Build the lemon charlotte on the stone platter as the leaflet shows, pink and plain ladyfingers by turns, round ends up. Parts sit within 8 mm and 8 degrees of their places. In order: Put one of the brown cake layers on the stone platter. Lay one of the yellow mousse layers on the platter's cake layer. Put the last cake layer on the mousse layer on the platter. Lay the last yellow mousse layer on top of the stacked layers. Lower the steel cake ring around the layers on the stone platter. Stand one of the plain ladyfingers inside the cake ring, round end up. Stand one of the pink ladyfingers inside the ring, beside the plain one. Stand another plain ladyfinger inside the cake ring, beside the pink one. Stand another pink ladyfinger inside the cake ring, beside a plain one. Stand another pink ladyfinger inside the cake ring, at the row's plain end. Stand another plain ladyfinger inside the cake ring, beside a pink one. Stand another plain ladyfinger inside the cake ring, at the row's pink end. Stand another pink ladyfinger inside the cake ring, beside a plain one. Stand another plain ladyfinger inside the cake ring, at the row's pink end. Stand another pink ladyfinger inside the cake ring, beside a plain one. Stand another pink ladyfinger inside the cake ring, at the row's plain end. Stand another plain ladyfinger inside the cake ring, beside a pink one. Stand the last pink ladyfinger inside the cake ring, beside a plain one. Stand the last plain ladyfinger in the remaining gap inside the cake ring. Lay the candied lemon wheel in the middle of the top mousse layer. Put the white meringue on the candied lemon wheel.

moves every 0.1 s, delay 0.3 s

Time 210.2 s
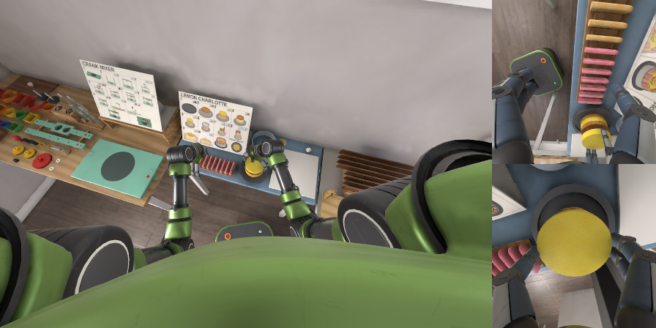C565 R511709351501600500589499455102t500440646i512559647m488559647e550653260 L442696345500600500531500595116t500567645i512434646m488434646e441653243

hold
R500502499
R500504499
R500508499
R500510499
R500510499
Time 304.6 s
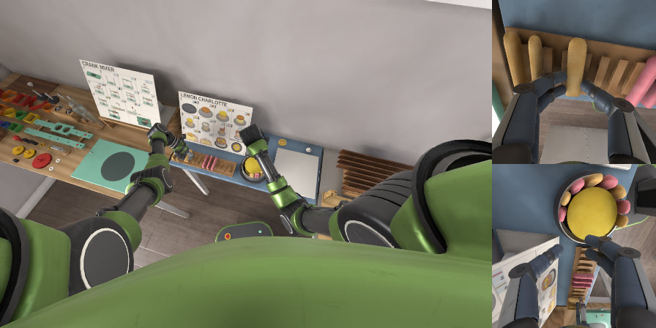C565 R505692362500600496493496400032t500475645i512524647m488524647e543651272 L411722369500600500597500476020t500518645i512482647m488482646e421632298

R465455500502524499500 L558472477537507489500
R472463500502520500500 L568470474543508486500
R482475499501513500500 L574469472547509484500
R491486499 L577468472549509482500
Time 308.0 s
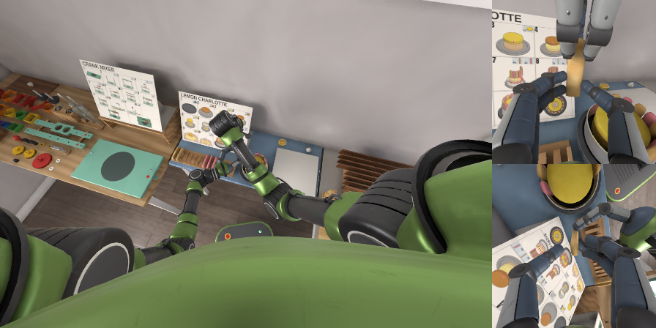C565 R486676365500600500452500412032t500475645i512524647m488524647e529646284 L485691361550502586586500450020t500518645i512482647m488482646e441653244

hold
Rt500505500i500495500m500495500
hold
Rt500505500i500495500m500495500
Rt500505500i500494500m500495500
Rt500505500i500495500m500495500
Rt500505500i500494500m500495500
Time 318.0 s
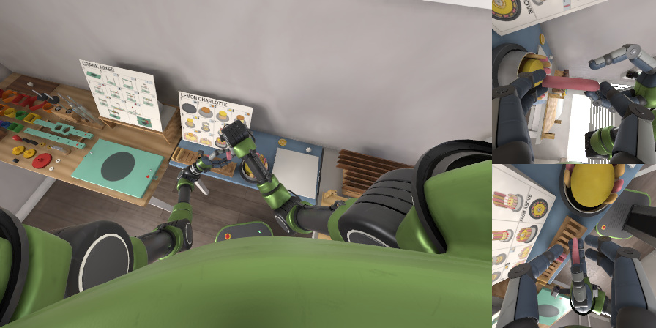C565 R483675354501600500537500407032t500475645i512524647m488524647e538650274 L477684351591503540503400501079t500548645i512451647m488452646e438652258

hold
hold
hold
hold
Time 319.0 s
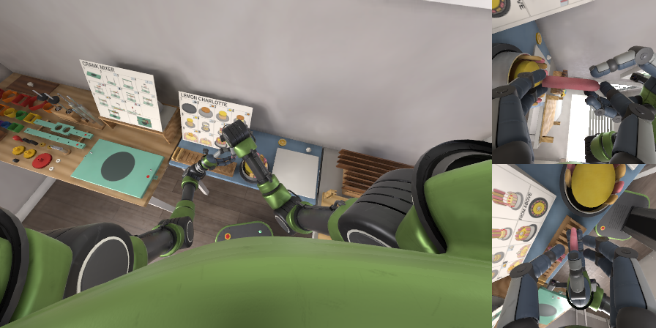C565 R483675354500600500539500408026t500477645i512521647m488521647e538650274 L481684353592503540502400501079t500548645i512451647m488452646e439651260

Rt500504500i500495500m500495500
Rt500504500i500495500m500495500
Rt500504500i500495500m500495500
Rt500504500i500499500m500495500
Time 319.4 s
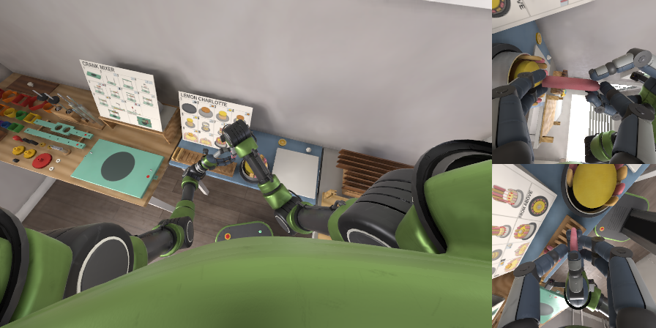C565 R483675354500600500543500410015t500482645i512514647m488515647e539651274 L481684353592503540502400501079t500548645i512451647m488452646e439651260

Rt500502500m500499500
Rt500504498i500495498m500497498
Rt500508496i500491496m500493496
Rt500512494i500488495m500490495
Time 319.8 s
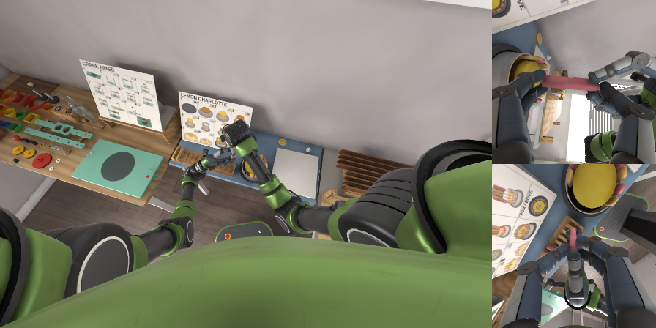C565 R483675354500600500543500410009t500486645i512512647m488511647e539651274 L481684353592503540502400501079t500548645i512451647m488452646e439651260

Rt500511495
Ri500490496m500491497
Lm500501500
Lt500499500i500501500
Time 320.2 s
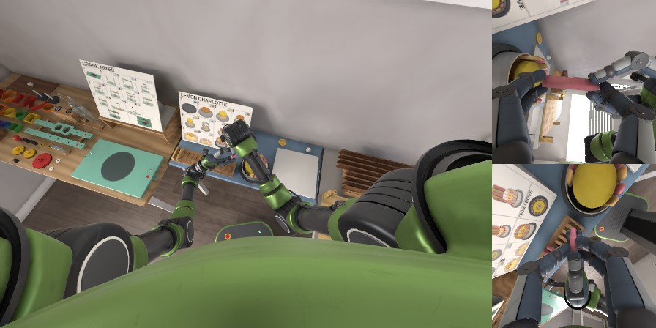C565 R483675354500600500543500410006t500488644i512511646m488510646e539651274 L481684353592502540502400501079t500548645i512451647m488452646e439651260

L499499498t500501500i500499500m500499500
R501499500 L494500496t500502500i500498500m500498500
R502499500 L487501494499499502500t500504500i500496500m500496500
R506500500500502500500 L478505494496495508500t500505500i500495500m500495500
R510501499500506500500 L472511496491490517500t500512500i500488500m500488500
R516504494500517500500 L469520500484483527500t500516500i500485500m500485500
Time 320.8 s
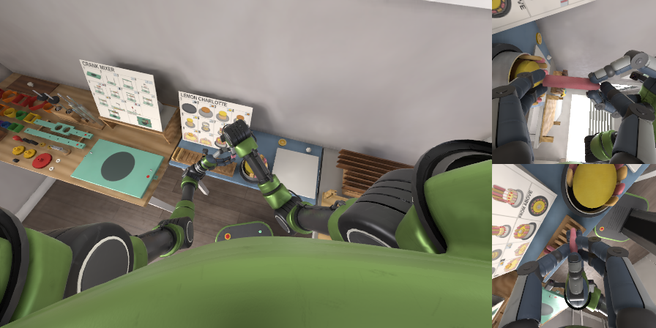C565 R483675354500600500543500410006t500488644i512510646m488510646e539651274 L481684353592503540503400501081t500549645i512450647m488452646e439651260

R520506488500530499500 L468527505477478535500i500489500
R524509481500543499500 L467532508472474539500t500507500
R525511476500551499500 L466534511468472540500
R526513474500556499500 L466533512466471538500
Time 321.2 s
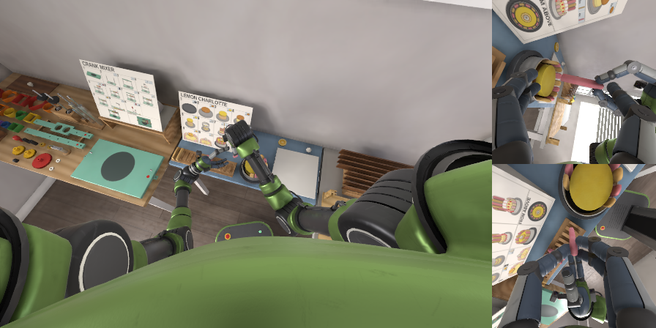C565 R486676354500600500534500406006t500488644i512510646m488510646e540651273 L472689353585523548520403512109t500563645i512436647m488438647e440652251

R525513473500558499500 L467531513465472535500
R524515475500555499500 L468529514466473530500
R521516478500549499500 L470527515466474526500
R516517484500536499500 L471527515465475523500
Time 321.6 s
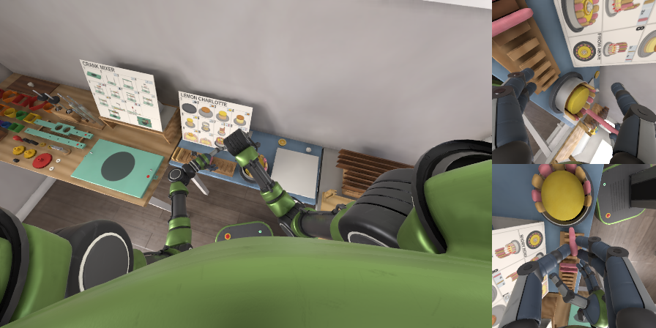C565 R493679348500600499490499400006t500488644i512510646m488510646e542652268 L463700356556565551546424546116t500567645i512434647m488435647e442653239

R510515489499523499500 L472527515464475521500
R505511494 L475524513467478517500
L479519511473482513500
L486512506483488509500
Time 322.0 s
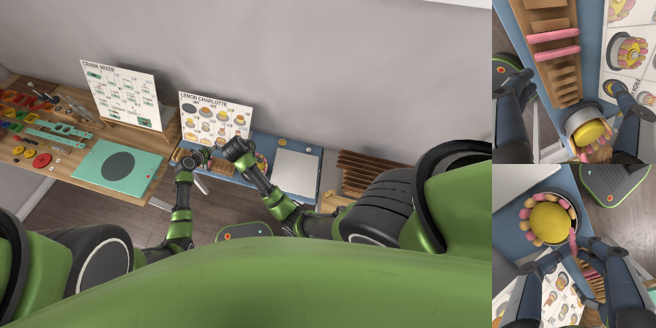C565 R499683341500600499441499419006t500488644i512510646m488510646e544652266 L453710360521593531547463580116t500567645i512434647m488434646e441653243

L493505502491493505500
hold
hold
L500499499
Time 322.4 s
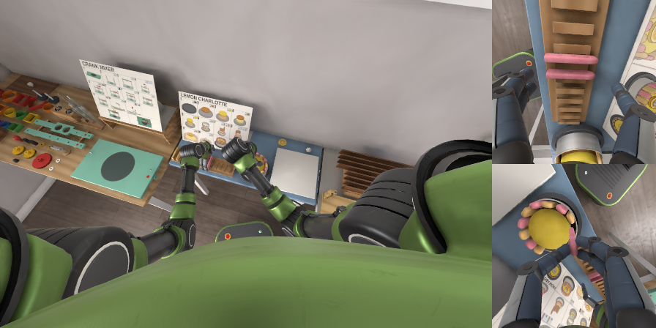C565 R500686340500600498433498426006t500488644i512510646m488510646e544652265 L445717363502600502531498595116t500567645i512434647m488434646e441652258

hold
hold
hold
R501501499500501501500t500509496m500490495 L500503499t500496500i500504500m500505500
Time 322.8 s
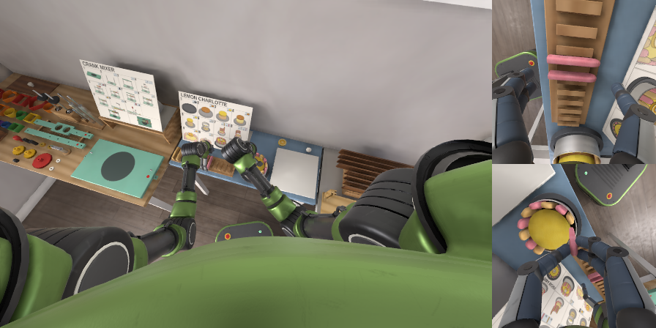C565 R500686340500600498433499426006t500488644i512510646m488510646e544652265 L445717363500600500529500596116t500567645i512434647m488434646e441651260

R501503499499502502500 L500507499t500488500i500511500m500512500
R501509498499503504500 L500512499t500488500i500511500m500512500
R501515499498504504500 L501516500t500488500i500511500m500512500
R501520499 L501516500t500490500i500511500m500505500
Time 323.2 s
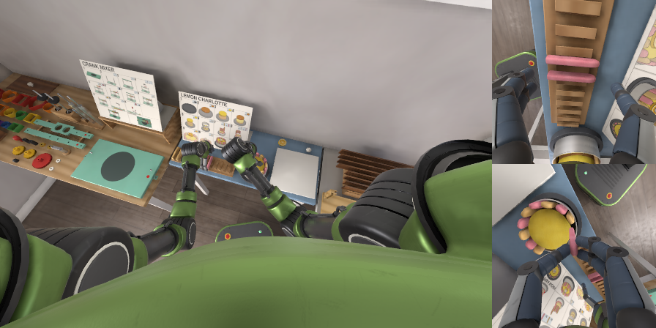C565 R500687340500600498433498426006t500488644i512510646m488510646e544652265 L445718363500600500530500596112t500565646i512436647m488437647e441651260

R501523500499502502500 L501513500t500495500i500504500m500505500
R501525500 L500508499t500496500i500504500m500504500
R501526500 Li500501500m500503500
R501528499 Lt500496500i500503500m500503500
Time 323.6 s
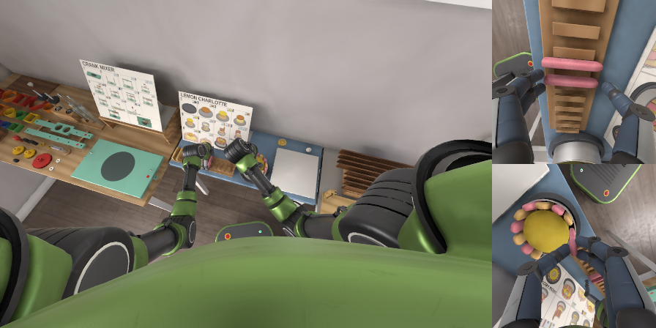C565 R500691340496600496430495428006t500487644i512510646m488510646e544652265 L445723363500600500530500596084t500550646i512450647m488449647e441651261

R501530499 Lm500503500
R500528499 Lt500496500i500503500
R500525499m500491496 Lm500503500
R500518499 Li500503500
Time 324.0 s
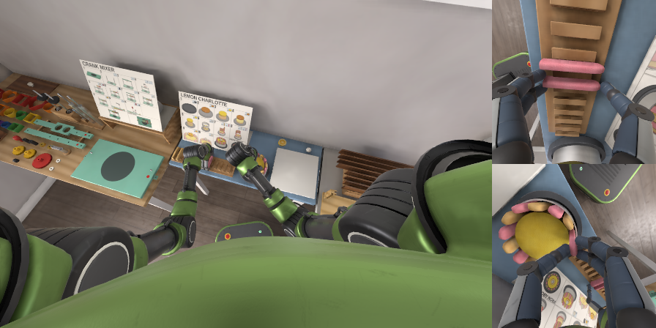C565 R501699340496600496430494429006t500487644i512510646m488509646e545652264 L445724363500600500530500596080t500549645i512451647m488452646e441651261

R500511498
R500506498
R500502499
hold
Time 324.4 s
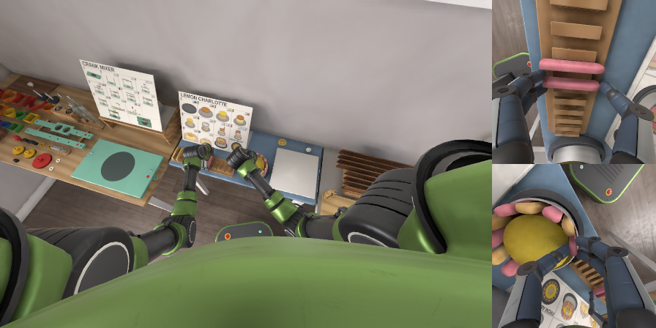C565 R501707340496600496430494429006t500487644i512510646m488510646e546652263 L445724363500600500530500596079t500548645i512452647m488452646e441651261

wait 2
Rt500507497i500493497m500494497 L500495499
R500498499t500503499i500498499m500498499 L500490499
Rt500499500i500501500m500501500 L500485499
R500497499t500498500i500502500m500502500 L500483499
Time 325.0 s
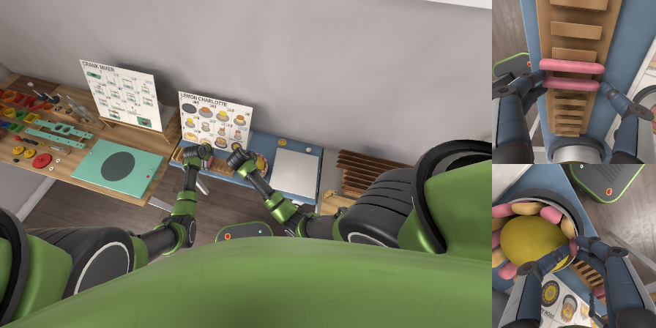C565 R500708340495600496430494429006t500487644i512510646m488510646e546652263 L445724363500600500530500596079t500548645i512452647m488452646e441651261

R501493499t500497500i500503500m500503500 L501486500
R501487499501502501500t500496500i500504500m500504500
R500480500504510503500t500490500i500511500m500511500
R499477501507520506500t500492501
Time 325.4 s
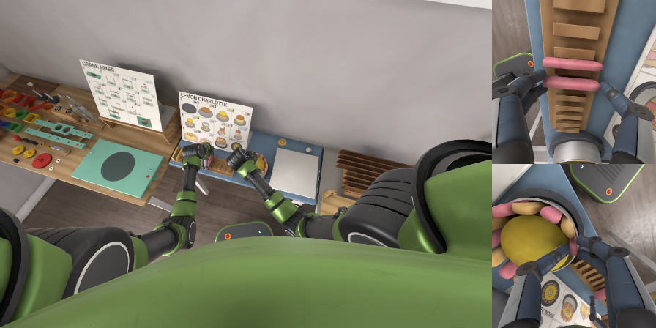C565 R500708340495600496430494429009t500486644i512512646m488511646e546652263 L445721363500600500530500596079t500548645i512452647m488452646e441651260

R497479503511533511500t500494501i500508500
R497484504514544516500m500504501 L500499499
R496488505515551520500
R496490505514554523500t500499500
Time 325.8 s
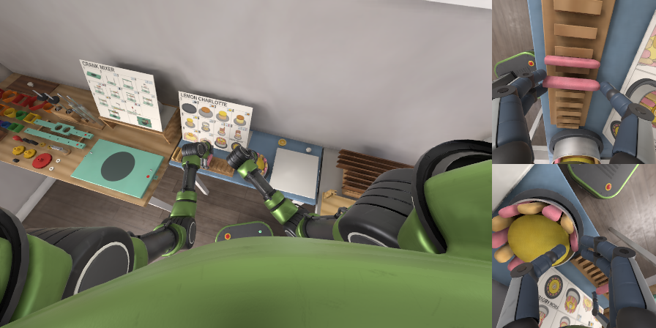C565 R500703340493600499425494434025t500478645i512520646m488520646e546653263 L445719363500600500530500596079t500548645i512452647m488452646e441651260

R496491506511555526500
R496491507508555528500
R496491507504554531500
R495491507502553533500
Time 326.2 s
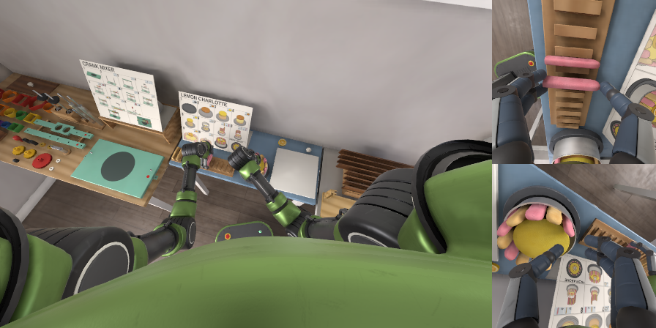C565 R498698342479596521404485475031t500476645i512524646m488524647e548653260 L445719363500600500530500596079t500548645i512452647m488452646e441651260

R495491507498552535500
R495491507495551536500
R495490508491550537500
R494490509488549537500
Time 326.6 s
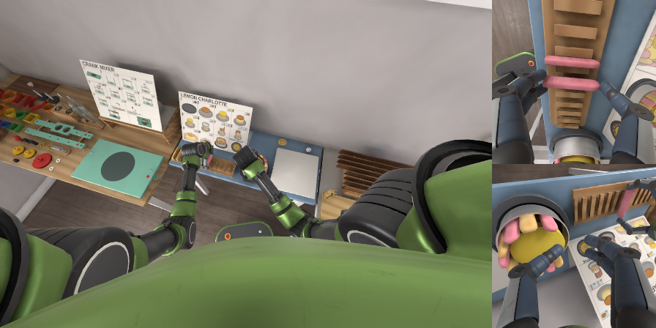C565 R497696345470586541411459521032t500475645i512524646m488524647e550653258 L445719363500600500530500596079t500548645i512452647m488452646e441651260

R494490509485548537500
R494490508482548536500 L501499499501501500500
R494490508479547535500 L505495496506502498500
R493489508476547534500 L510489493514504496500
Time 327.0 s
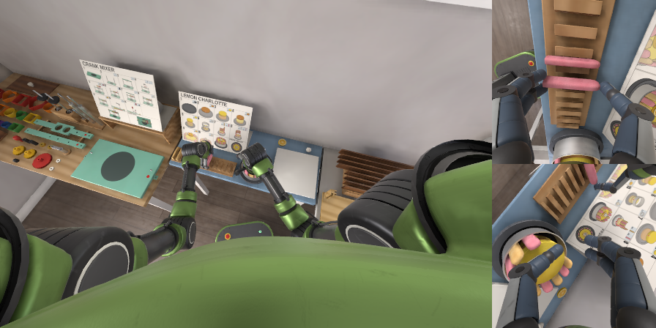C565 R494693348465575556462434565032t500475645i512524646m488524647e552653256 L445719363500600500530500596079t500548645i512452647m488452646e441651260

R493489509474546532500 L517482487525508491500
R493489509473546529500 L523476483534511487500
R494489508472545526500 L524473482537511485500
R493489508472545523500 L523473483537510485500
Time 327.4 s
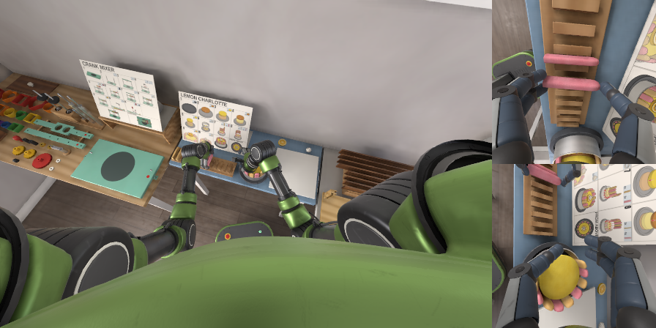C565 R492690351467574559524446581032t500475645i512524646m488524647e552653255 L446718363502600505531495595079t500548645i512452647m488452646e441652257

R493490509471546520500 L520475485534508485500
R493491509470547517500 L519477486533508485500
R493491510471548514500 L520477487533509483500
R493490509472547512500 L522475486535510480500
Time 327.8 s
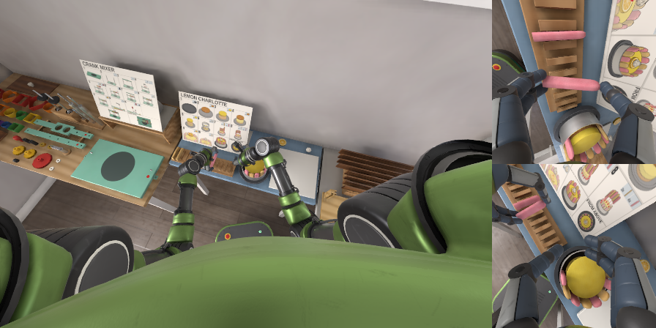C565 R491687354472581552572483567032t500475645i512524646m488524647e550653258 L454711359518591537539458582079t500548645i512452647m488452646e441653238

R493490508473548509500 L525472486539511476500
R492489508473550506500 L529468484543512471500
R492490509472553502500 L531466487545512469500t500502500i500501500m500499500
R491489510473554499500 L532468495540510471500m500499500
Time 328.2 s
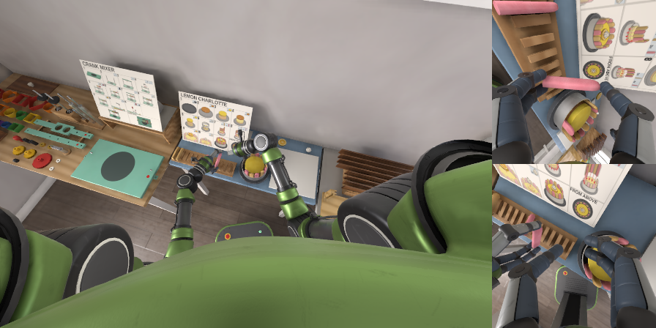C565 R489685357479590539595509530032t500475645i512524646m488524647e549653262 L460704355535573559537432563079t500548645i512452647m488452646e443652228

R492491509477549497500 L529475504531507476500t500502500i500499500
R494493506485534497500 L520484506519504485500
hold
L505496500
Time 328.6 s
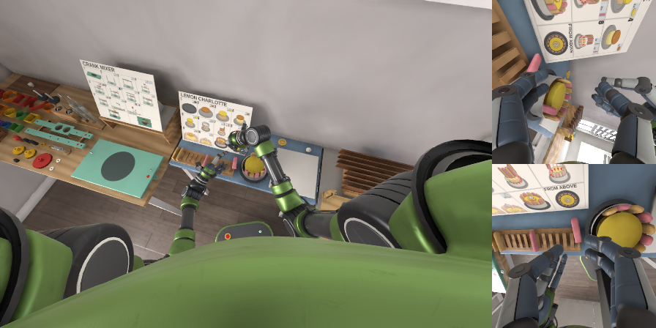C565 R487682360491598517594514467032t500475645i512524646m488524647e545652270 L472694351562524575516403519076t500547645i512454647m488454646e442652233

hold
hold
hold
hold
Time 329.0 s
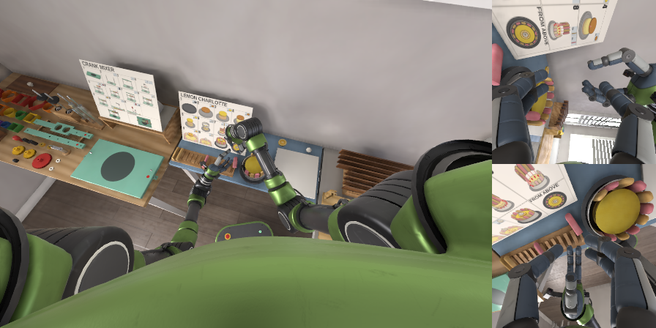C565 R486680361497600505580505440032t500475645i512524646m488524647e541651274 L477689352566504575503400502077t500548645i512453647m488454646e441653240

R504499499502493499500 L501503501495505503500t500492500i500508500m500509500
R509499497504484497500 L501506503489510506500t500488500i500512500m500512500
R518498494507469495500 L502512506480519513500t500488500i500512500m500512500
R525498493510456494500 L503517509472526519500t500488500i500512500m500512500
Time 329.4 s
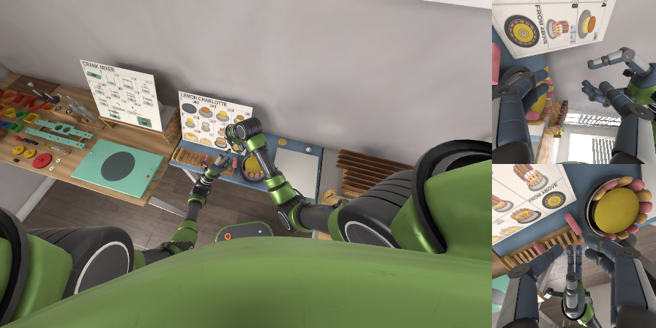C565 R486680361497600505580505440032t500475645i512524646m488524647e541651275 L477689353566504575503400502077t500548645i512453647m488454646e441653242

R531498492513447494500 L503522512467532526500t500488500i500512500m500512500
R533498492515442496500 L502525514466534531500t500498500i500502500m500501500
R534499492516441498500 L502528515467535536500t500494499i500505499m500504499
R533498493516442500500 L502528515470535540500t500499500i500501500m500501500
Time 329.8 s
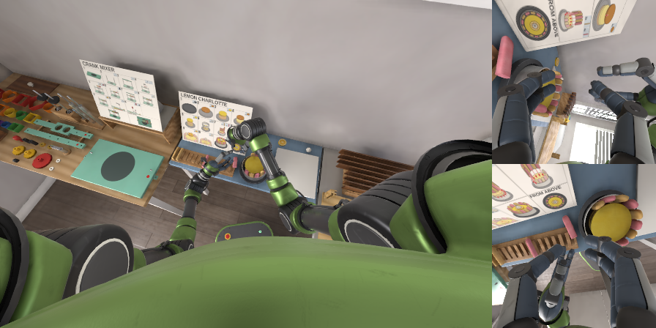C565 R490680360500599510592504462032t500475645i512524646m488524647e543651274 L478693354576522561515402516052t500535646i512465647m488466646e441653243

R528498494513450501500 L504528514474536543500t500494499i500505499m500505500
R521498495510461502500 L505528514478536545500t500498500i500503500m500502500
R513498496506476502500 L506527513483536546500t500498500i500502500
R507499497503487501500 L507525512487535546500t500494499i500504499m500504499
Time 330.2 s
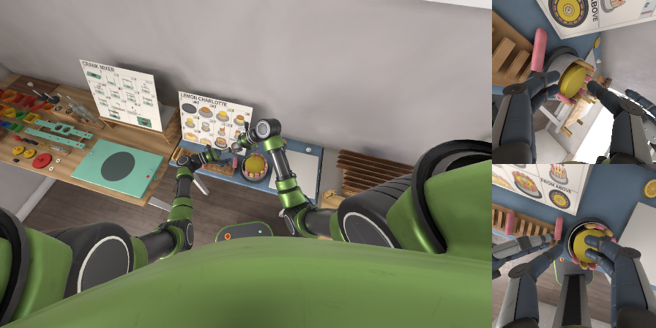C565 R499680358495597523599502515032t500475645i512524646m488524647e547652270 L480701357578557524549419533041t500529645i512471646m488471646e439651261

L507521509492530539500t500499500i500501500m500501500
L506515506496523531500t500496499i500504500m500504500
L503509503498515519500t500503501i500500501m500500501
hold
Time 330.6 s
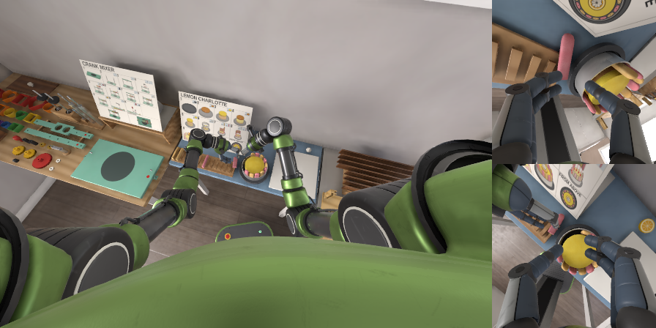C565 R505679357482594529584500554032t500475645i512524646m488524647e548652269 L481712360538590480592464516033t500524645i512475646m488474646e442642286

L500500500500503504500
hold
hold
hold
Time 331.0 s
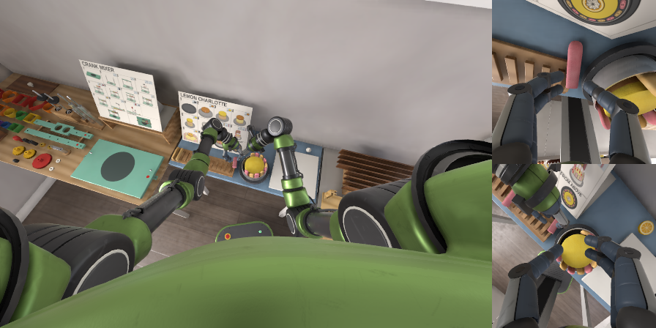C565 R505679356481594529583500555032t500475645i512524646m488524647e548652269 L481716362508595471600490497031t500524645i512477647m488476647e448635298

hold
L500503497
L500506496501500501500
L501511494
L501514494
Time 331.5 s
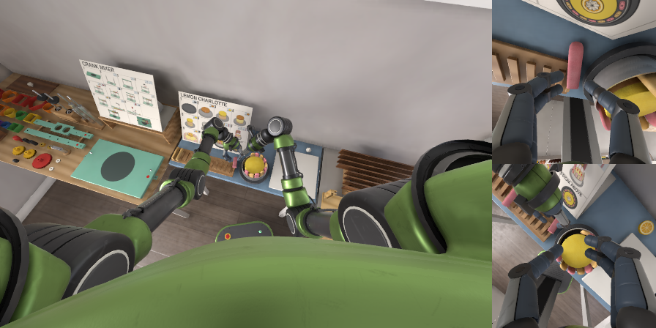C565 R505679357481594529584500555032t500475645i512524646m488524647e548652269 L482716362507596471600492497032t500525646i512476647m488476647e449635298

L501515494
L501513495
L501510496
L501507496
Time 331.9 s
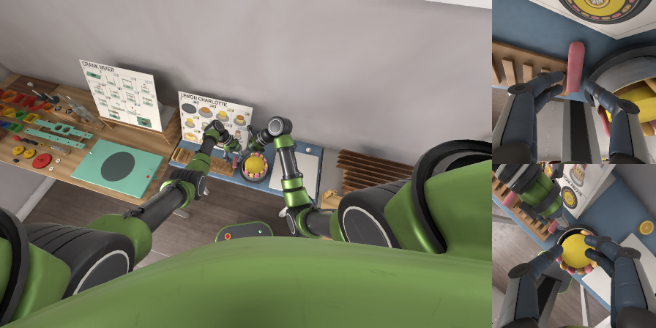C565 R505679357481594529584500555032t500475645i512524646m488524647e548652269 L482720361506596472600493497032t500525646i512476647m488476647e449635298

hold
L500502498
hold
hold
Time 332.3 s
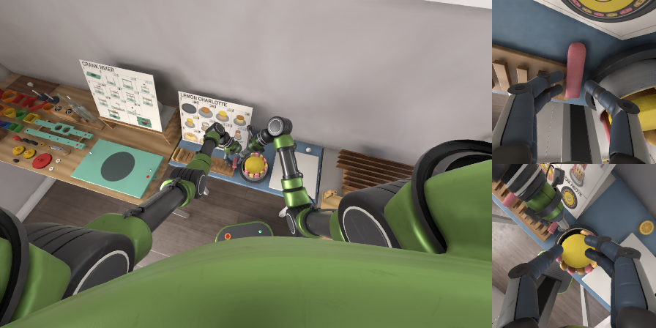C565 R505679357481594529584500555032t500475645i512524646m488524647e548652269 L482723360506596472600493497032t500525646i512476647m488476647e449634298

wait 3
Lt500495500i500505500m500505500
hold
Lt500495500i500505500m500505500
Lt500495500i500505500m500505500
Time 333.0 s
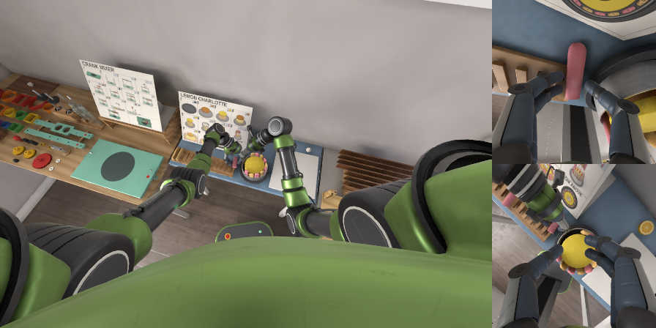C565 R505679357481594529584500555032t500475645i512524646m488524647e548652269 L482723360506596472600492497032t500525646i512476647m488476647e449634299

Lt500495500i500505500m500505500
Lt500499500i500501500m500502500
Lt500496499i500503499m500502499
Lt500493497i500505498m500505498
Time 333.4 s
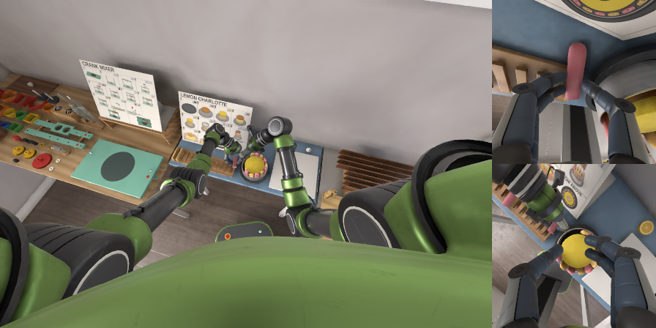C565 R505679357481594529584500555032t500475645i512524646m488524647e548652269 L482723360506596472600493497022t500520646i512481647m488481647e449634299

hold
Lt500492497i500506498m500506498
hold
Li500506498
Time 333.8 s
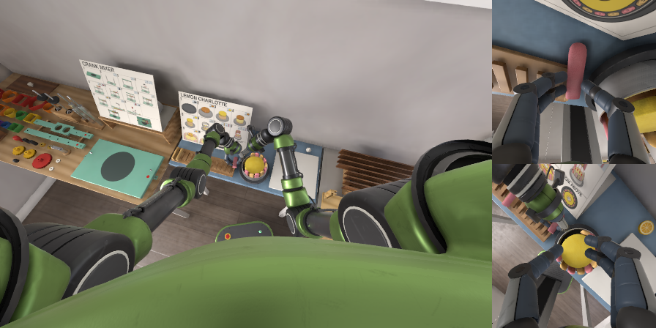C565 R505679357481594529584500555032t500475645i512524646m488524647e548652269 L482723360506596472600493497020t500519646i512482647m488482647e449634299

hold
hold
hold
hold
